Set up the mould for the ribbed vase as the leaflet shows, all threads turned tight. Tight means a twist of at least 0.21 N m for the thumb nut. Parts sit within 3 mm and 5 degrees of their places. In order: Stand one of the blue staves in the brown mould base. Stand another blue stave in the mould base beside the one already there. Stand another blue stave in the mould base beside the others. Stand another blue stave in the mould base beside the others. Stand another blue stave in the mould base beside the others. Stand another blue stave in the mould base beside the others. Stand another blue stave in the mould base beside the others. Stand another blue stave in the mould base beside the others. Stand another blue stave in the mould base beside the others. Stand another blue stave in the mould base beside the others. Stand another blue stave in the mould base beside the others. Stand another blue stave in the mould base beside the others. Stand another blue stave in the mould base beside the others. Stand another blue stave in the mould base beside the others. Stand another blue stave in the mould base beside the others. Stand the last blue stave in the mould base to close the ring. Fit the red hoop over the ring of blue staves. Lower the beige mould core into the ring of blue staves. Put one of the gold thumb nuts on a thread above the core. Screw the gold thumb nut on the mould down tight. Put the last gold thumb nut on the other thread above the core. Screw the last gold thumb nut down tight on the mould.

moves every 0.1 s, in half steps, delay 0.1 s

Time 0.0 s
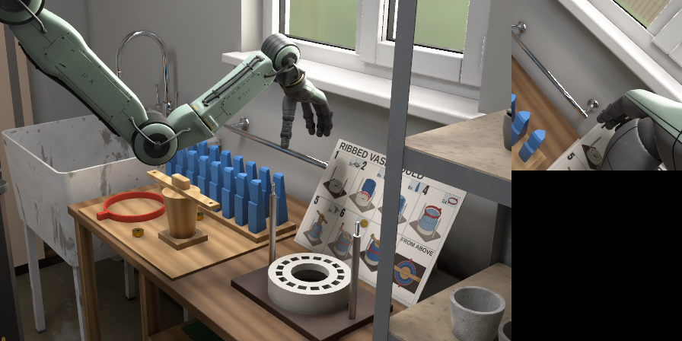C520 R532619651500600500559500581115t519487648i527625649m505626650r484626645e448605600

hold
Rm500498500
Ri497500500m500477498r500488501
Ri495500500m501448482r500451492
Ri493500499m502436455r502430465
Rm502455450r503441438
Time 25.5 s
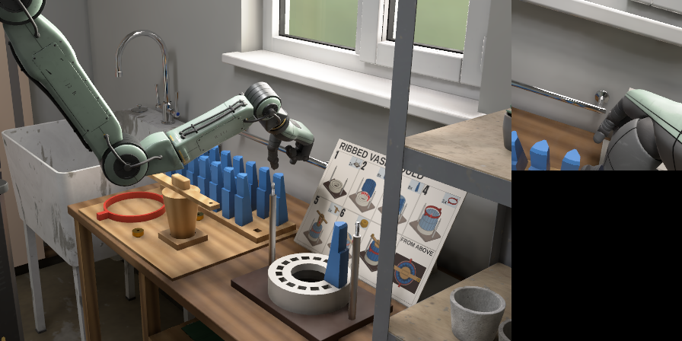C520 R523641666483593533583495555022t519528649i520585650m508553589r487548579e432615597

R496524521506492503500
R498516508
hold
R500500500
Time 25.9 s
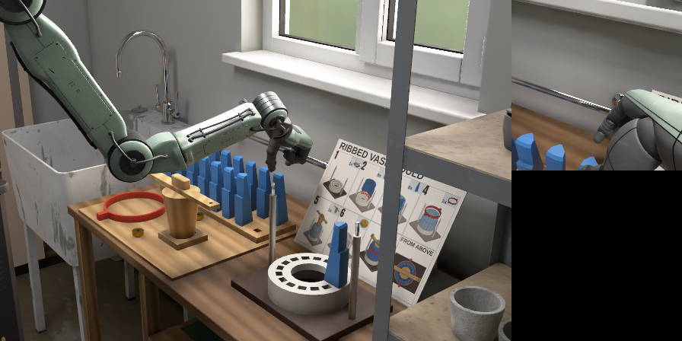C520 R521645672478591536579494562022t519528649i520585650m508553589r487548579e434614598

hold
R500502500
R500516500
R500532500499498503500t500501500i500498500
R500540500t500505500i500495500
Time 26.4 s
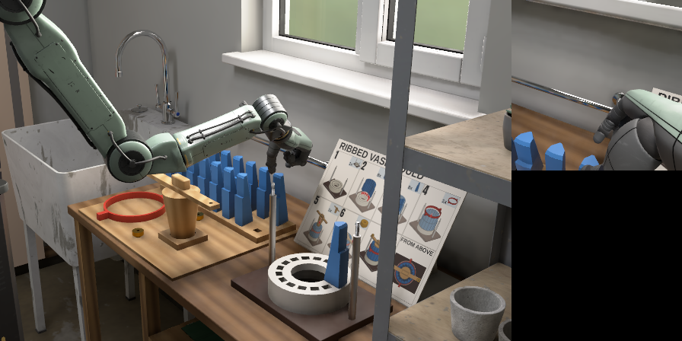C520 R521647672478590536579494562021t519528649i520585650m508553589r487548579e434614598

R501540502
R500536500t500504500i501495500
R500526500t500504500i501495500
R499514498i501495500
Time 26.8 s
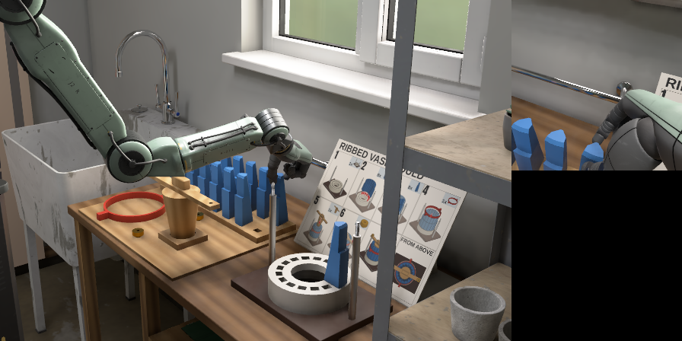C520 R521655672477590536578495562014t519533649i520579650m508553589r487548579e434614598

Rt500504500i500495500
Rt500502499i500497499
Rt501510498i501490497m500500498r500500498
Rt502517495i503483494m500499496r500500496
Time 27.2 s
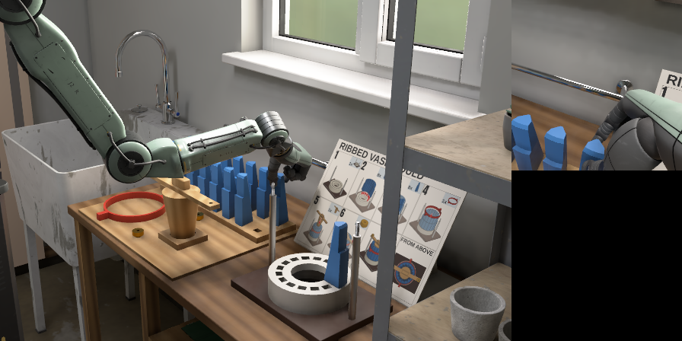C520 R521657672477590536578495562011t520534649i521576650m508553589r487548579e434615598

Rt502520494i503481494
Ri503481494m500500496r500500496
Rm500500496r500500497
Rm500500496r500500497
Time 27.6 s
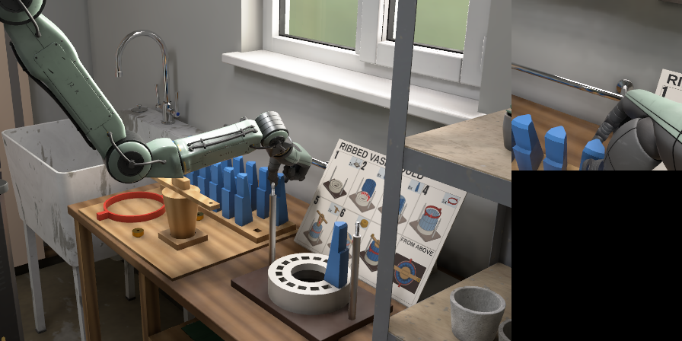C520 R521657672477590536578495562009t520536648i521575650m508552584r487548574e433615598

R500498500m500500496r500501497
R500490500
R501480502m500500496r500501497
R501472502
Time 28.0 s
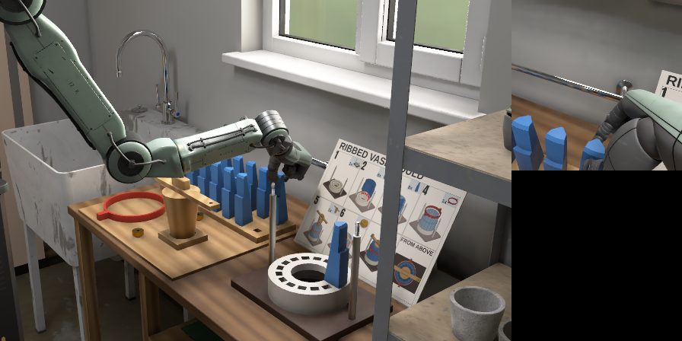C520 R521655672477590536578495562009t520536648i521575650m508552580r487549571e433615598

R499470498m500501497r500501498
R500470496500504500500
R501472490500508500500m500501498r500502499
R503478477500518500500
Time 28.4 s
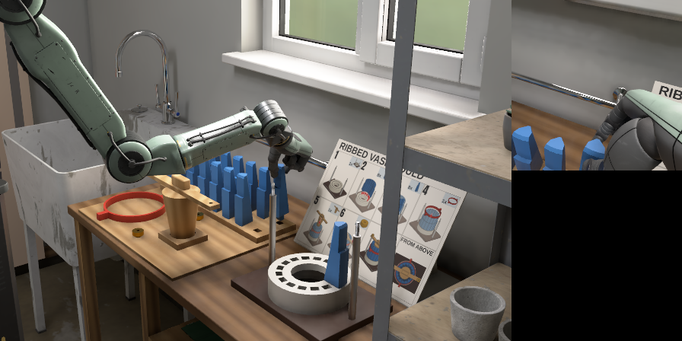C520 R521649671478590537580495560009t520536648i521575650m508553576r487550569e434615598

R506482464500532500500
R507486449500544500500
R508488439500552500500
R510490434500556500500
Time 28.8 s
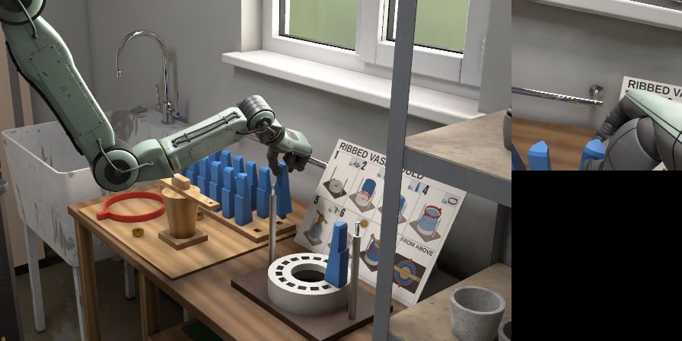C520 R523646662488590541593495537009t519536648i521575650m508554575r487552568e427618595

R512490433499558498500
R512492433499560498500
R511492436500560500500
R511492436498560501500
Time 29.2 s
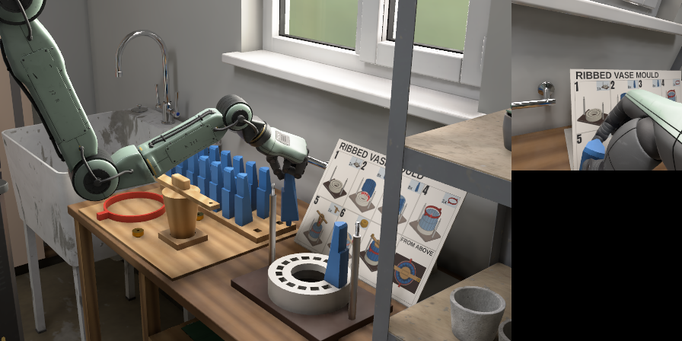C520 R526644648508590543600495493009t519536648i521575650m508554575r487552568e416622591

R511490436498560501500
R511492436497560499500
R512492437497560499500
R512492437498560501500
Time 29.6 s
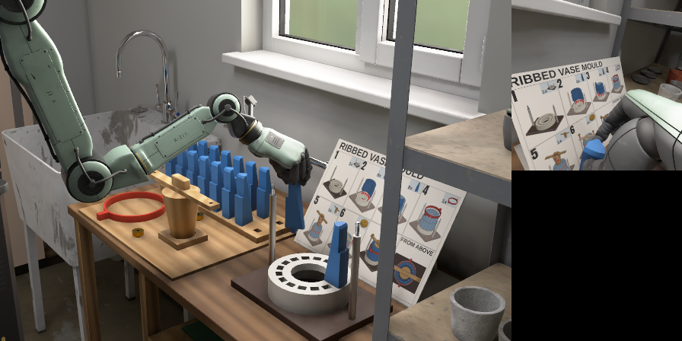C520 R529642633526590535586495450009t519536648i521575650m508554575r487552568e413623591

R512490437498560501500
R512492437498560501500
R510494438498560501500
R508494442497558502500
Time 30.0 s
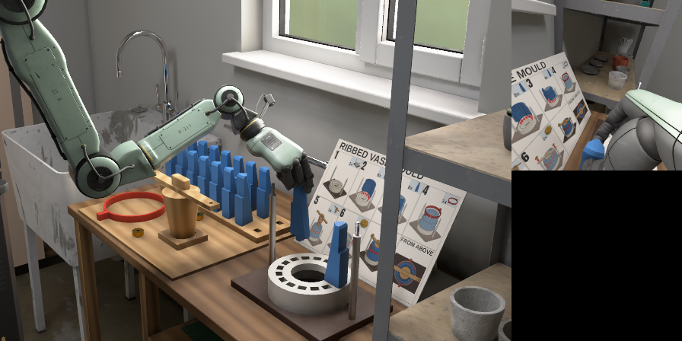C520 R532640618538590521556495417009t519536648i521575650m508554575r487552568e416622594

R507496445497554502500
R505498453498546501500
R504500463498538501500
R503500473498530501500
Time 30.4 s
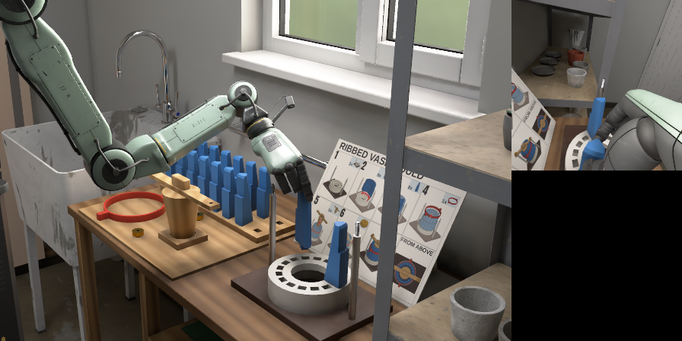C520 R533639606543590505521495402009t519536648i521575650m508554575r487552568e424619597

R500500481498520501500
R502498487498512501500
R500500493498508501500
R500500496
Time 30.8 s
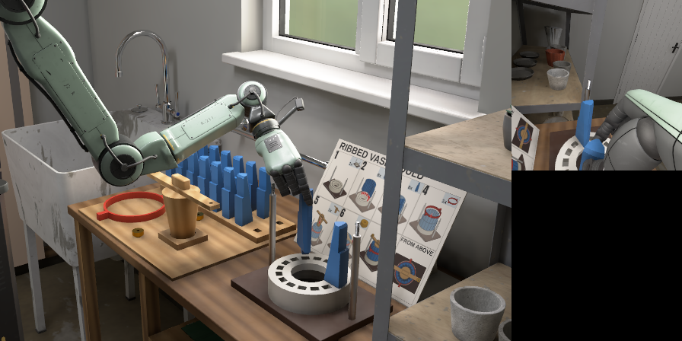C520 R533639602543590498507494400009t519536648i521575650m508554575r487552568e428617599

R499498498500502500500
R500498500
hold
hold
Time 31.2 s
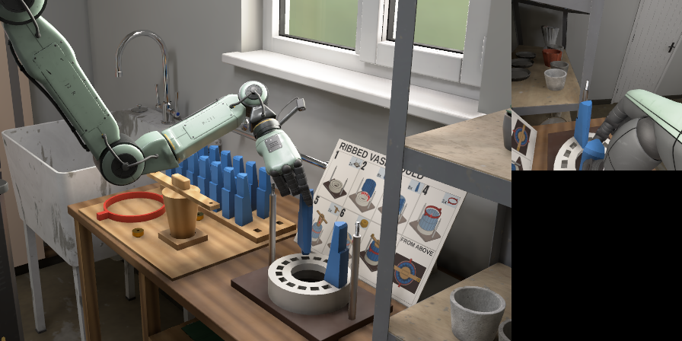C520 R534639602543590497505494400009t519536648i521575650m508554575r487552568e429617599

R501502502
R502506503
R499508503503500501500
R498506501
R500506500500500500500
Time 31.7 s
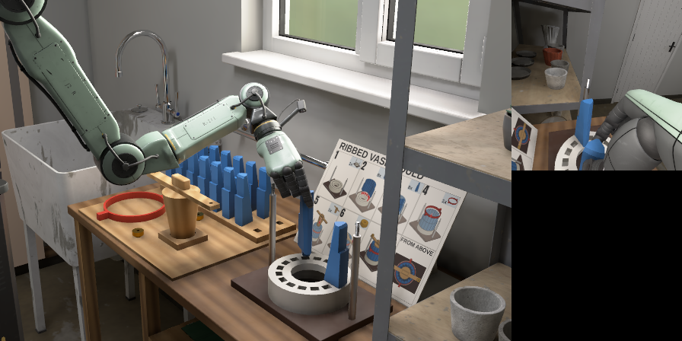C520 R534641602542591498506495400009t519536648i521575650m508554575r487552568e429617599

R500506500
R500506500
R500508500
R500508500
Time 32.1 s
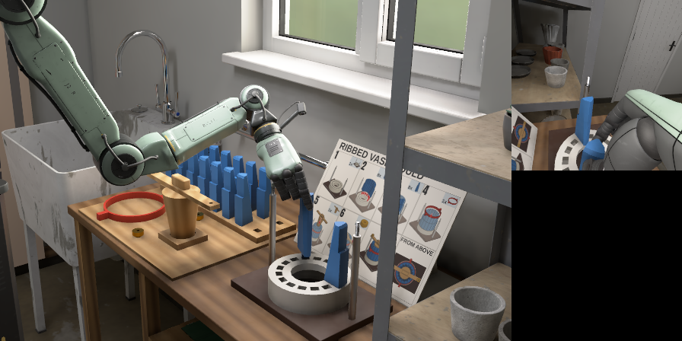C520 R534642602542591498506495400009t519536648i521575650m508554575r487552568e429617599

R500508500
R498506501
hold
hold
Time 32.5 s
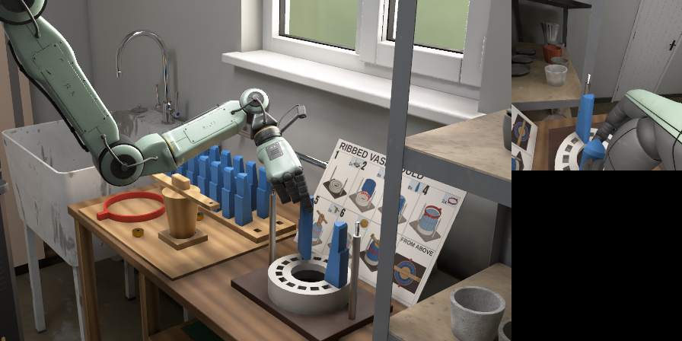C520 R534644602542591498505495400009t519536648i521575650m508554575r487552568e428617599

hold
R499504498
R499510498t501514496i502485495
R499508498502500499500t501505499i501495499
Rt500499500i500501500
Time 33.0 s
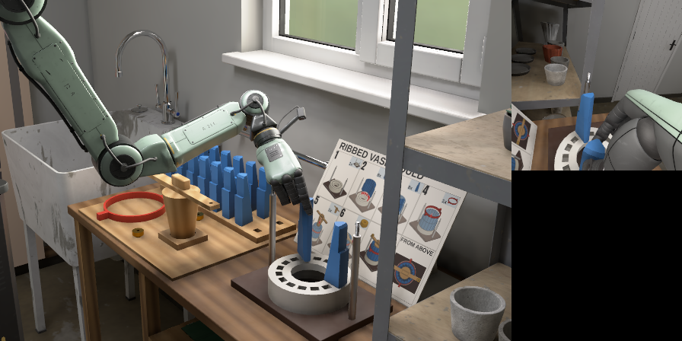C520 R534645602542591498506495400009t519536648i521576650m508554575r487552568e428617598

R500500500
R500498500i500501500
R500486500t500499500
R500472500t500497500i499503500
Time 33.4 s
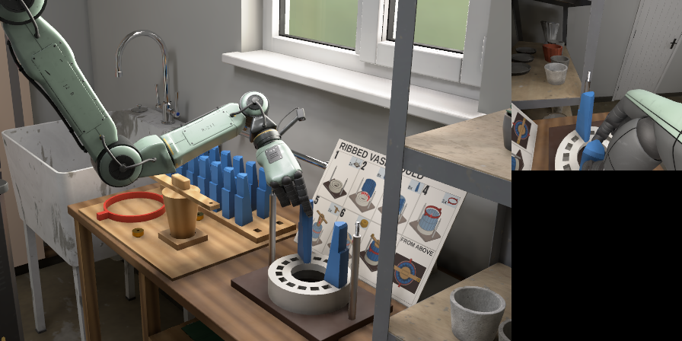C520 R534646602543590498506496400012t519534648i521578650m508554575r487552568e428617598

R500464500t500493500i499507500m500499504r500499503
R499464498498498501500m500499507r500497507
R499464498499488503500m500500507r500497508
R502466499501478506500m499500507r500499506
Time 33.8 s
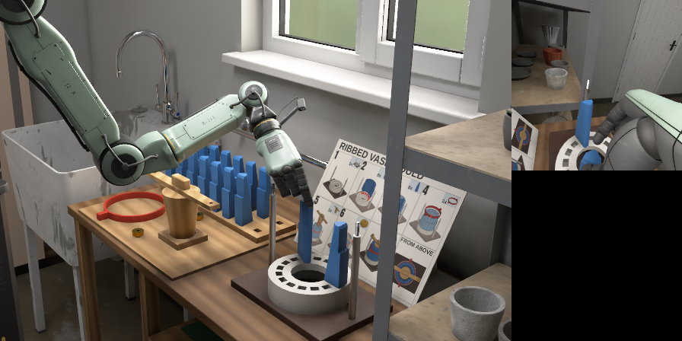C520 R534639602543590498506495400020t519529648i520583650m508553579r487550571e429617599

R502474496499466510500m500500503r500500505
R502482496497456511500m500500503
R502490496497448511500m500500503
R502492496495444512500
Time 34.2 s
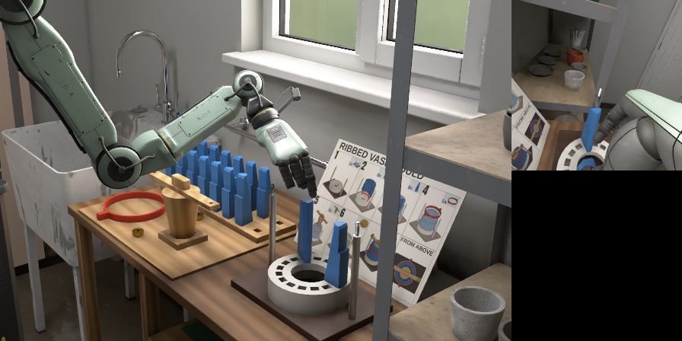C520 R534633602536593508531496405022t519527648i520585650m508552585r487549579e427618596

R503494498494442513500m500500503
R503496498494442513500
R503496498493442511500m500500502
R503496501492442510500
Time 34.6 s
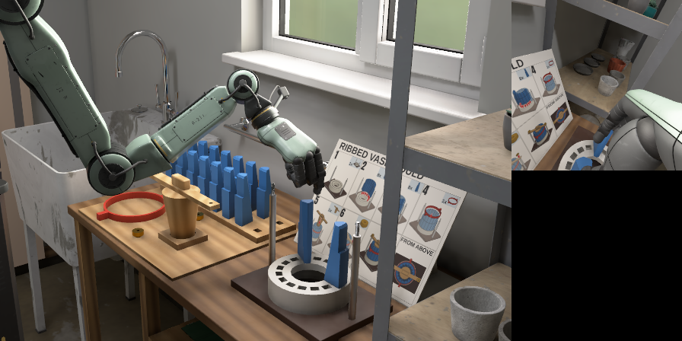C520 R534632602520597516569498427022t519527648i520585650m508552589r487549579e425619591

R503496501489442509500
R503498501488442507500
R503498501487442505500
R503498501487442505500
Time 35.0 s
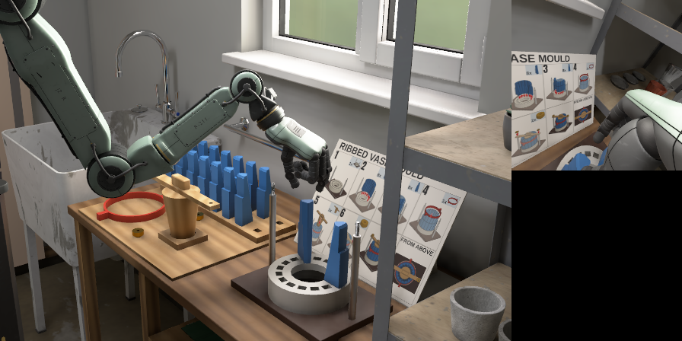C520 R534631602506599514593499465022t519527648i520585650m508552589r487549579e427619587

R501498502486442504500
R499498503487442501500
R499498503486442499500
R499498503486442499500
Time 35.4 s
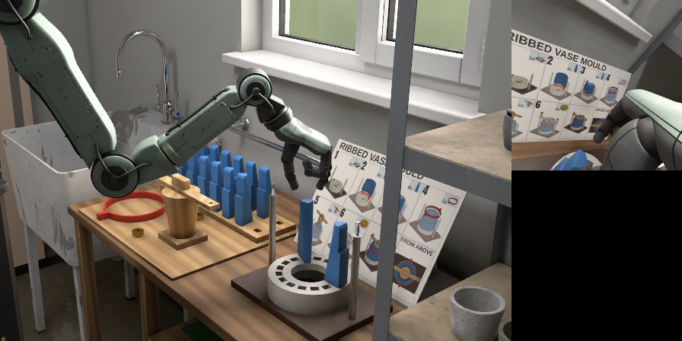C520 R534631602499600504600500509022t519527648i520585650m508552590r487549579e431618584

R499498503487442498500
R498498501486442496500
R498498501487442494500
R497500502489442493500
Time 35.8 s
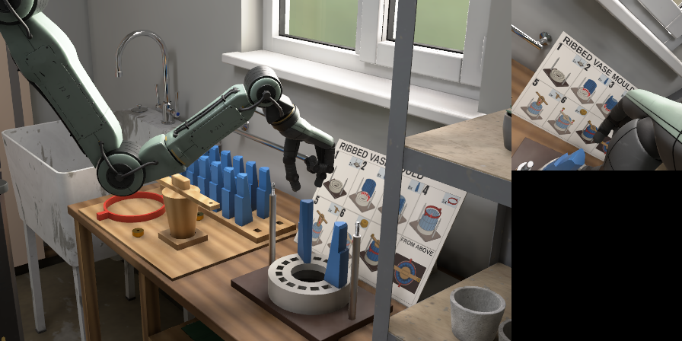C520 R534630602502600493586502551022t519527648i520585650m508552590r487549579e435616582

R497498499488442491500
R497500499489442490500
R496500500491442489500
R497500499493442488500
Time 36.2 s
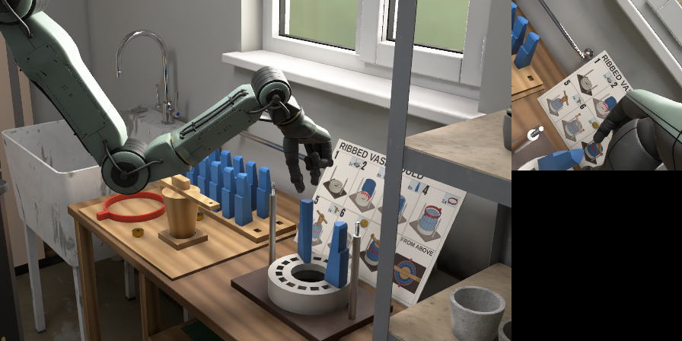C520 R534630602514598487555503583022t519527648i520585650m508552590r487549579e438614580

R497502499493444488500
R496504498496448489500
R496506498497454490500
R498510497498462492500
